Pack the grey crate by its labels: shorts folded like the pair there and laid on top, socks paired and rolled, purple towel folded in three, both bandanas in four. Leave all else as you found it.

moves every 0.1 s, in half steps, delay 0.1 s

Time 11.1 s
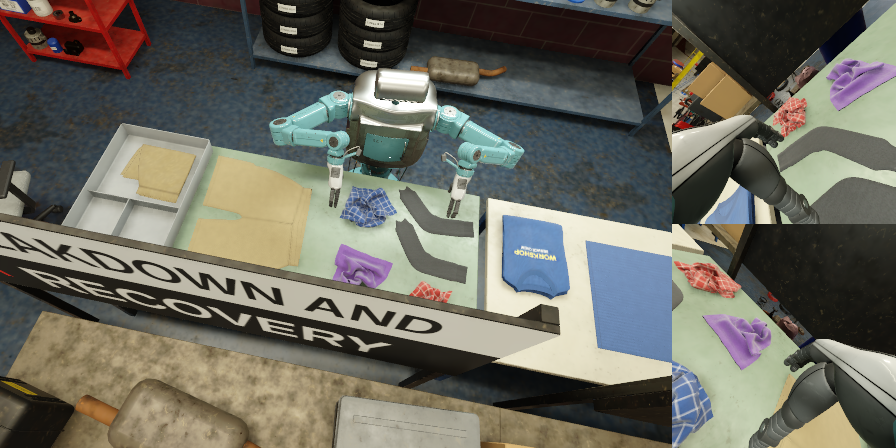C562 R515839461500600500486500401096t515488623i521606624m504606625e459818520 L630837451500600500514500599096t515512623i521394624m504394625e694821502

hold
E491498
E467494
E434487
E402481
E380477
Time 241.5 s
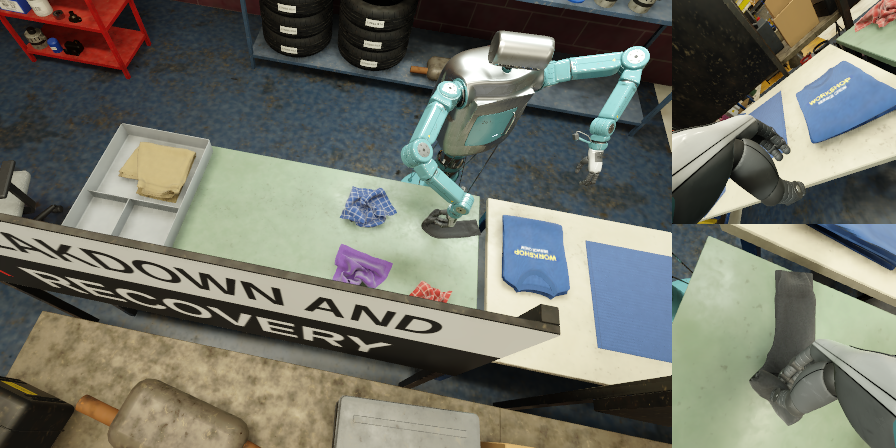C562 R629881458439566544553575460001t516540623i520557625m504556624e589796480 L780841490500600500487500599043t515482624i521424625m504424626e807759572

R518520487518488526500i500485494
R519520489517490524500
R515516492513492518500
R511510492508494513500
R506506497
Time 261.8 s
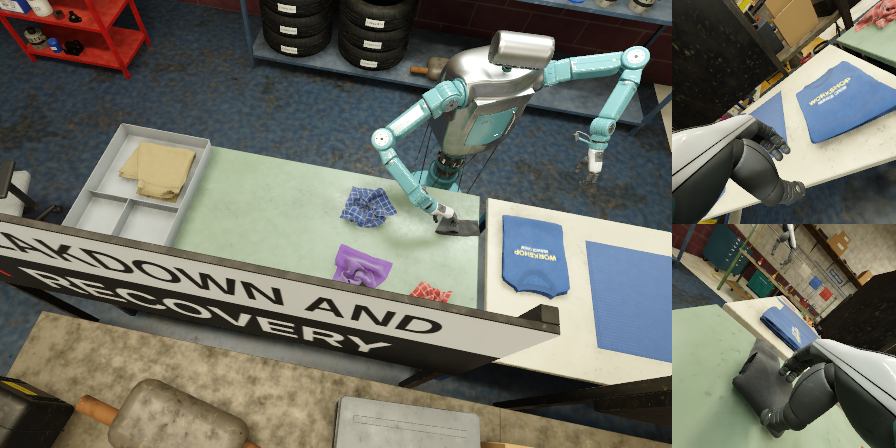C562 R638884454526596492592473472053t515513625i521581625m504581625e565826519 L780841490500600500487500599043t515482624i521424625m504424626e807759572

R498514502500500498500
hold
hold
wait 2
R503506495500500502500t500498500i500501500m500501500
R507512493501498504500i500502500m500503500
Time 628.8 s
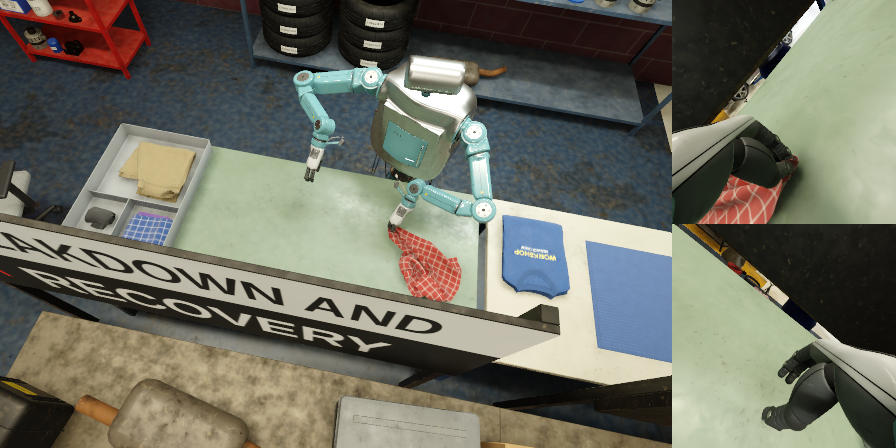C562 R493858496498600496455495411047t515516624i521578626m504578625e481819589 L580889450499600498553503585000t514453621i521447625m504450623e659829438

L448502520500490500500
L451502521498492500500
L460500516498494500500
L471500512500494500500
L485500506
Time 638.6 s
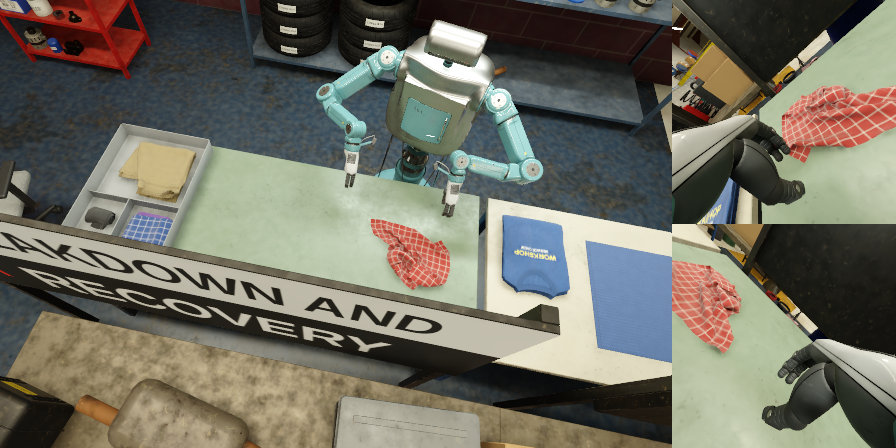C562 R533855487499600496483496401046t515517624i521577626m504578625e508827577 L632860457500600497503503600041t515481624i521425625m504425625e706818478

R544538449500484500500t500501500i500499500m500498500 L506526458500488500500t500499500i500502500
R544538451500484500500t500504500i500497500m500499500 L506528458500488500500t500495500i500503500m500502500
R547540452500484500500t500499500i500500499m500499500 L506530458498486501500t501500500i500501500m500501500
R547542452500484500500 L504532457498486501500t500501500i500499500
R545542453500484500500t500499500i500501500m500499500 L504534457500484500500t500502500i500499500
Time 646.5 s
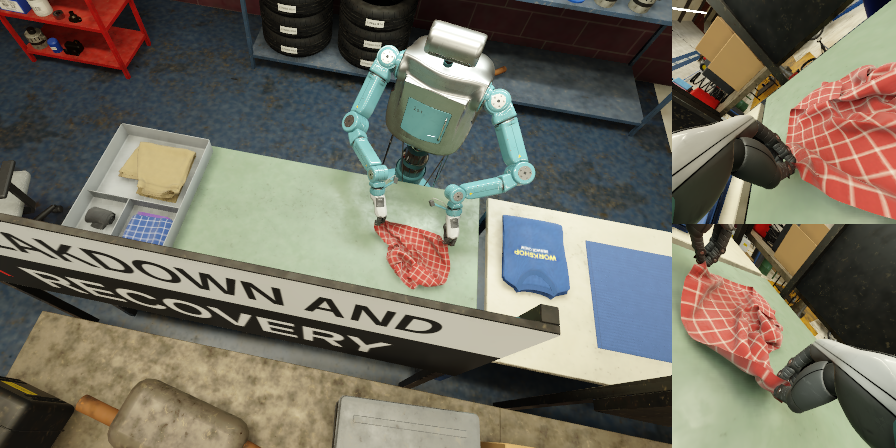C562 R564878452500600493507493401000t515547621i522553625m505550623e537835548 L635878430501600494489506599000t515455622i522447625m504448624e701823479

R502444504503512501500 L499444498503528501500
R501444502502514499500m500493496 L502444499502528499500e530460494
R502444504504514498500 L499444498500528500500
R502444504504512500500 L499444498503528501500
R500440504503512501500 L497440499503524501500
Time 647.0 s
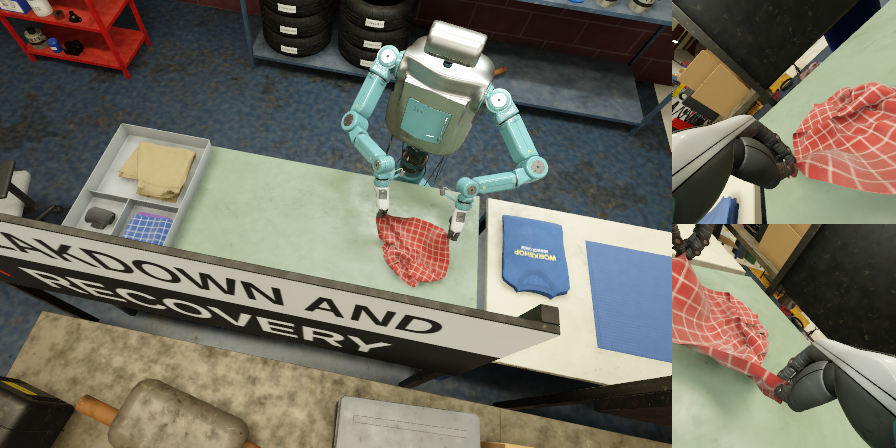C562 R564863453500600495495495400000t515547621i522553625m504550623e536832545 L635863429500600495514505599000t514454622i522447624m504448624e709814478

R499440507503512501500e494472485 L497438499502522499500
R497436508502512499500 L494436500502520499500
R494436511502512499500 L491436499504520498500
R495436513504512498500 L489436500504520498500
R495434513504512500500 L489436500502520499500
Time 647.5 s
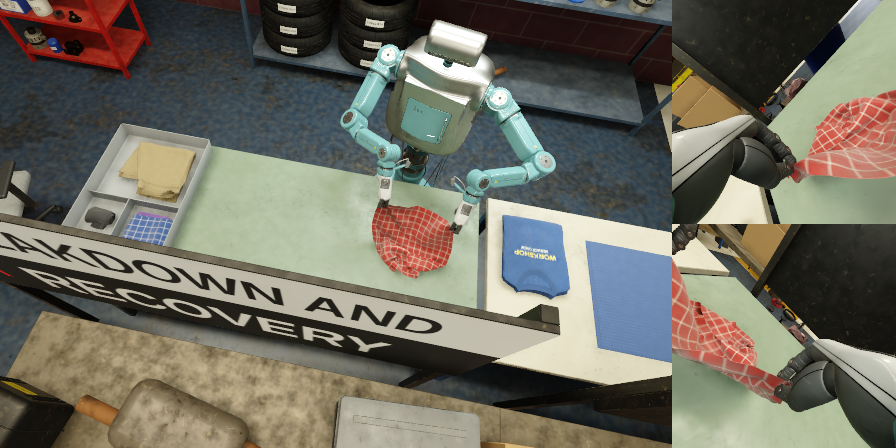C562 R563847456499600497484497401000t515547621i522553625m503550623e534825542 L634847429500600498534502594000t514454622i522448624m504448624e712807477

R494436516503512501500 L487436499502520499500
R493436518502510499500e485460489 L485436500504520498500t506473485
R491440519502512499500e474446489 L483438501503520501500
R489444520504512500500e469440494 L484444503502520499500
R490448522504510500500e471444497 L484448503502518499500
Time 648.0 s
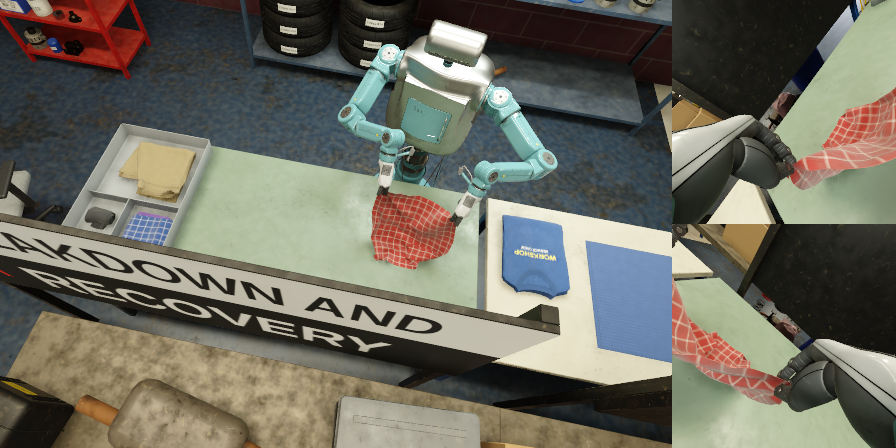C562 R561830460499600499474499403000t515547621i522554625m503550623e531815539 L630830430500600500550500586000t514454622i522448624m504448624e710801474

R489450524502510499500e474450500 L482450503502514499500
R486454530502508499500e478464505 L478456509502510499500
R484456535504506498500i497478489e480474509 L477456516502506499500
R481458538504506498500e477474512 L476458525502506499500
R479460544502506499500e467464519 L474460531502506499500
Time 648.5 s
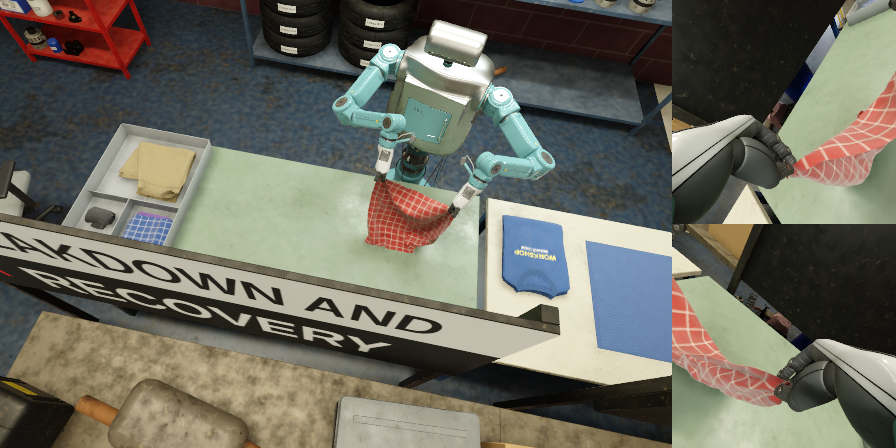C562 R558818468500600502467502406000t515548621i522553625m503550623e524804539 L625817432501600502559498581000t514454622i522448624m504448624e704796471

R479460548502506499500e459452526 L470462537501506497500
R479462552e459446531 L470462543503506497500
R478462555504504498500e457444538 L472464547
R480466556504506498500e461444541 L474466546502504499500
R482466555504506498500e467444540 L475466548502506499500
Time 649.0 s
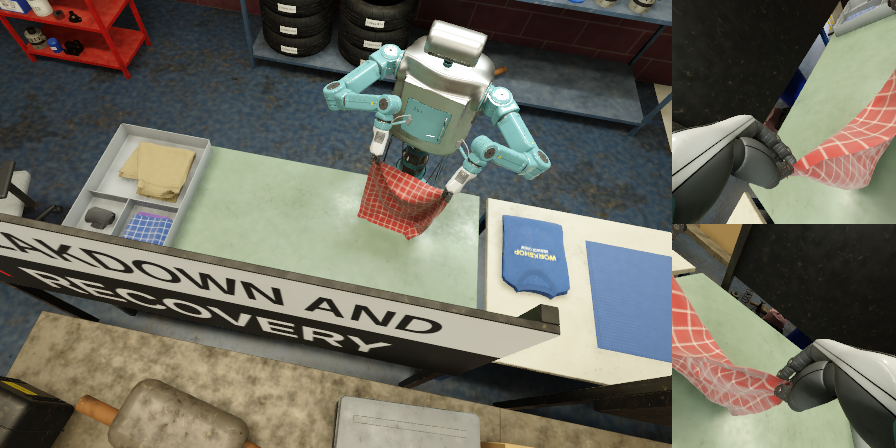C562 R552807482501600503463504407000t515548621i523553625m503550623e514792547 L617808443502600503563496578000t514454622i522448624m504448624e697792468

R485468556502506499500e470442543 L476468547504506498500
R488470555504506498500e475440543 L482470545504506498500
R493470555504506498500e479442544 L486470543503506497500
R497470555504504498500e482444545 L488472544503506497500
R497472555504504498500e487446547 L489474546503506497500
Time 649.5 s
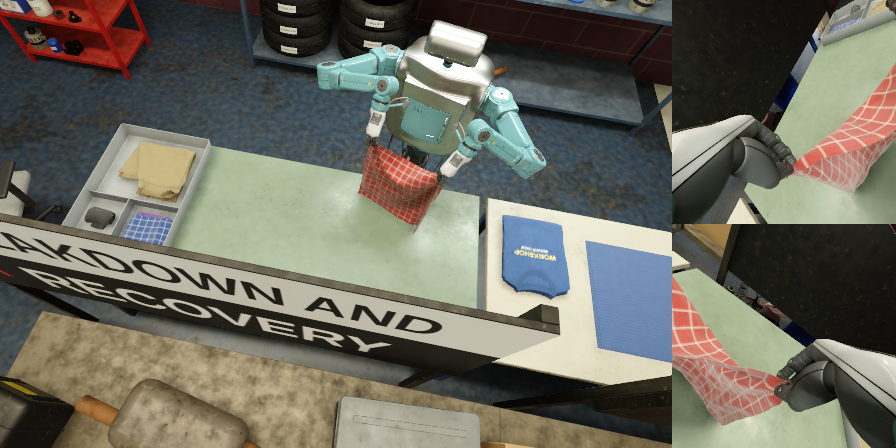C562 R549799496502600505458506410000t515548621i523553625m503550623e506777558 L612799455505600505567493574000t513454622i522448624m504448624e690787466

R498476557506504498500e489452546 L491474550504504498500e487470499
R500478556506504498500e492458543 L492478549504504498500t506473485e494462500
R502480547504504498500e494464537 L495480539503504497500e501462502
R502488536504504498500e498478525 L500488530503504497500e499474503
R501494517e498490512 L500494515e500484500
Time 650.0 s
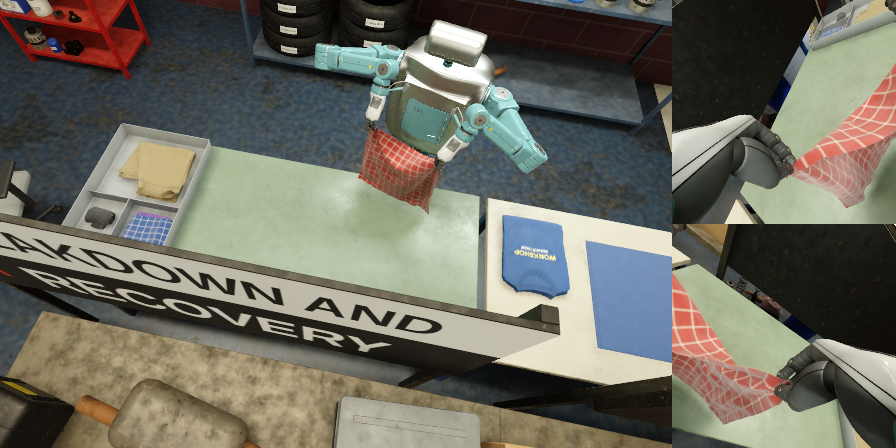C562 R549793510504600508455509411000t515548621i523553625m503550623e503766570 L610793467507599507569490571000t513454622i522448624m504447624e687779466

R500498504 Le500498500
hold
hold
hold
hold
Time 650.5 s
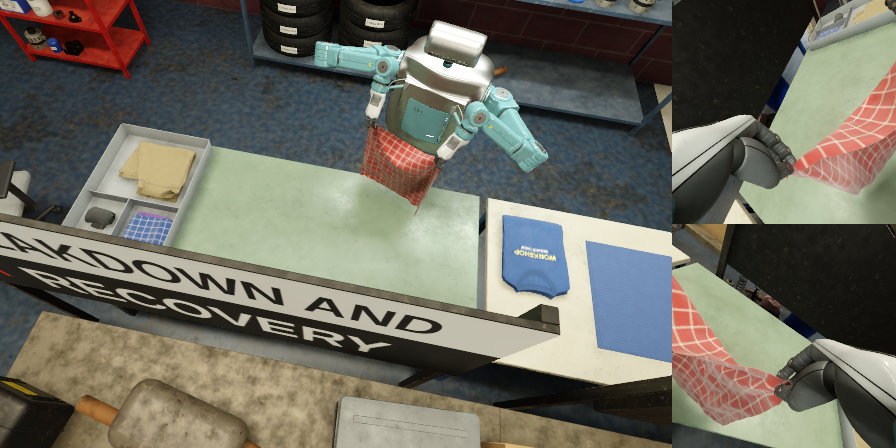C562 R549793512504599509454510412000t515548621i523553625m503550623e503764572 L610793468507599508570489571000t513454622i522448624m504447624e687777467

hold
hold
hold
hold
hold
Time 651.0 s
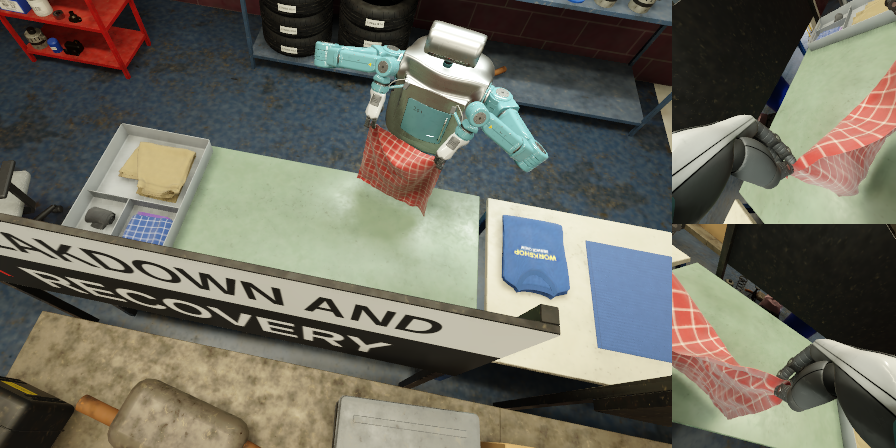C562 R549793512504599509454510412000t515548621i523553625m503550623e503764572 L610793468507599508570489571000t513454622i522448624m504447624e687777467

hold
hold
hold
hold
hold
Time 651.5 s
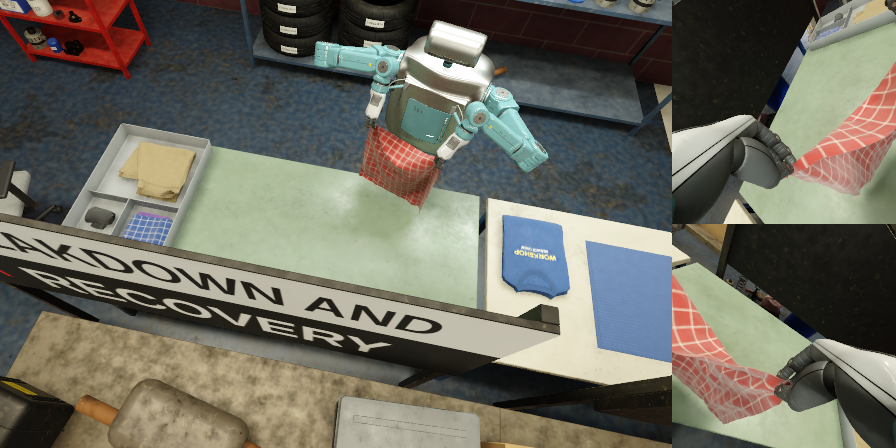C562 R549793512504599509454510412000t515548621i523553625m503550623e503764572 L610793468507599508570489571000t513454622i522448624m504447624e687777467

hold
hold
hold
hold
hold
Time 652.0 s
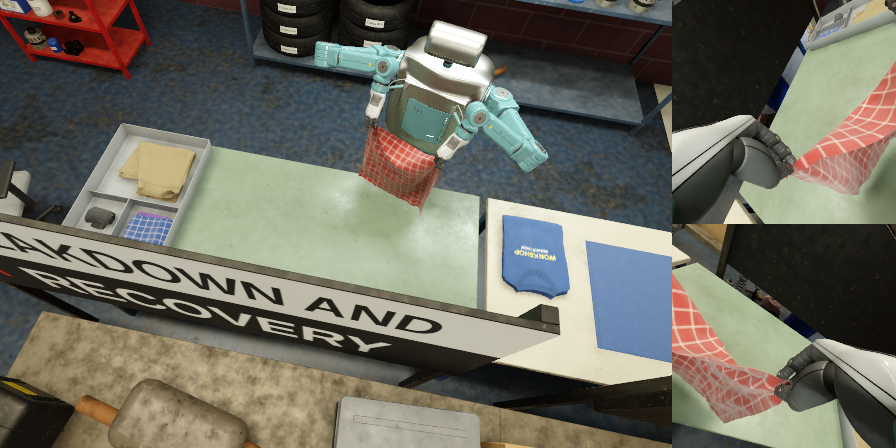C562 R549793512504599509454510412000t515548621i523553625m503550623e503764572 L610793468507599508570489571000t513454622i522448624m504447624e687777467

hold
hold
hold
R494502511 L511502500
R487506521 L521506498498500501500
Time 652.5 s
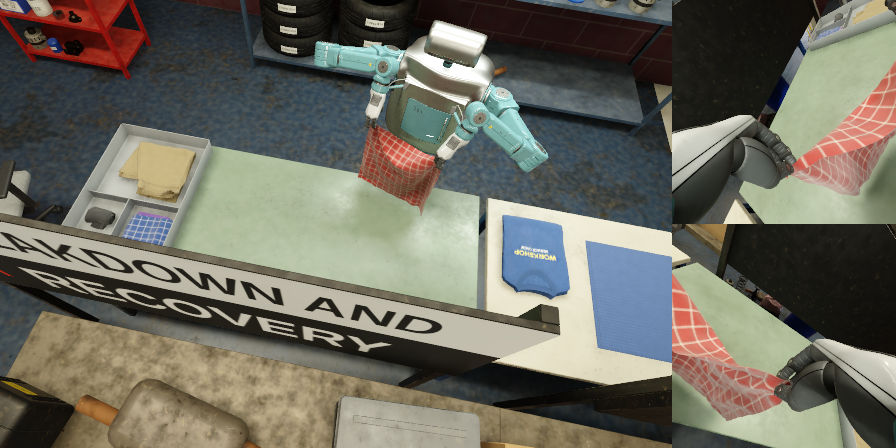C562 R549793512504599509454510412000t515548621i523553625m503550623e503764572 L610793468507599508570489571000t513454622i522448624m504447624e687777467

R480518515498500501500 L517518489497500503500
R476530499496498502500 L502528480497500503500
R473534481494498502500 L489534470497500503500
R470532469494500502500 L480530463495500504500
R471526462493500503500 L472526460493500505500
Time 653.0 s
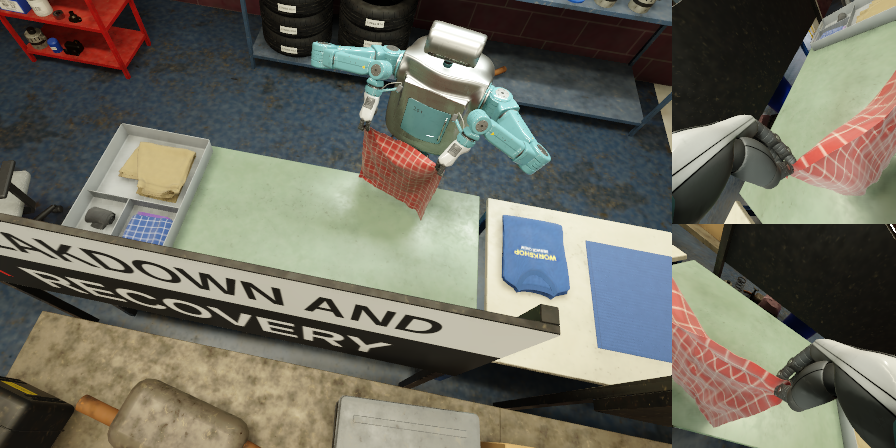C562 R543799512503600506455507411000t515548621i523553625m503550623e499769577 L612799463505600505570493571000t513454622i522448624m504447624e691781467

R471522458493500503500 L469524459493500505500
R469522459493500505500 L469522459493500505500
R469522459493500505500 L470522460494500507500
R471522458493502503500 L470522460494500507500
R471522458494502502500e498508496 L469522459495500504500
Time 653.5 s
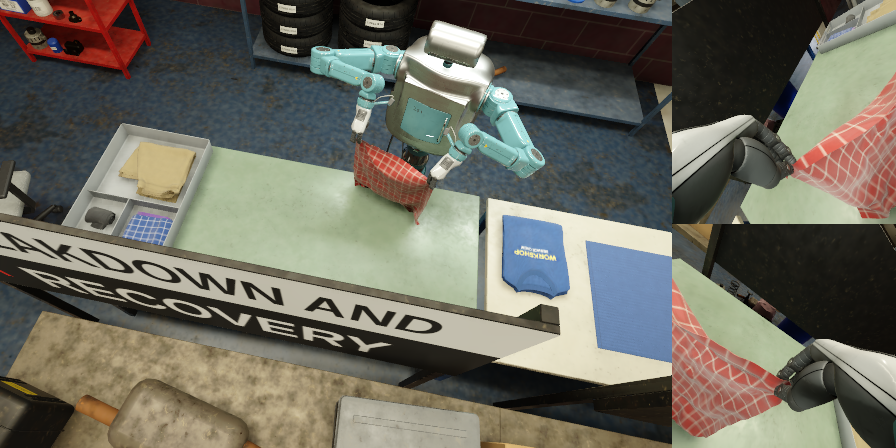C562 R535805501500600501455501411000t515548621i523553625m503550623e499775576 L604805452500600500570500572000t513454622i522448624m504447624e688786466

R469522459494500502500e500510496 L469522459495500504500e488508498
R470522460493500503500e501512493 L470522460495500504500
R473526462493500503500 L473526462495500504500
R474526463493500503500 L473528462494500507500
R474530465493500503500 L474530463494500507500
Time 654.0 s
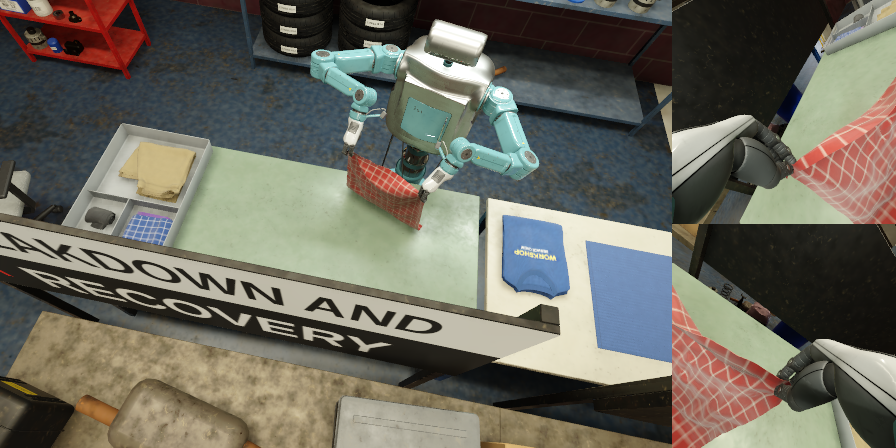C562 R528812490498600496455495411000t515548621i523553625m503550623e499778574 L596812441497600497570505571000t513454622i522448624m504447624e684789465

R474532465493500503500 L474532465493500505500
R475536467493500505500 L475534467493500505500
R475536467493500505500 L475534467494500507500
R475536467493500503500 L477536466494500507500
R477538466493500503500 L477538466493500505500
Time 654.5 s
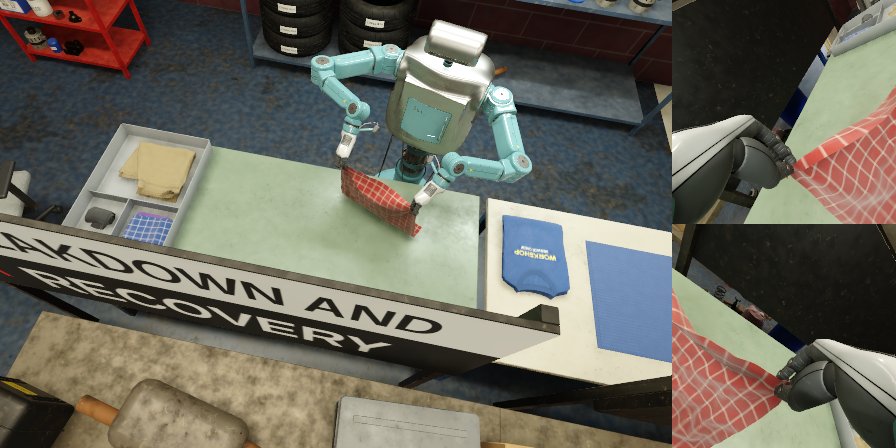C562 R521821480494599490455489411000t515548621i523553625m503550623e499783571 L589820431491599492569512571000t513454622i522448624m504447624e680794465

R478540468493500503500 L478540468493500505500
R476540469493500503500 L478540468494500507500
R476540469493500503500 L476540469494500507500
R478538468493500503500 L476540469493500505500
R479540470493500503500e505516487 L478540468495500504500
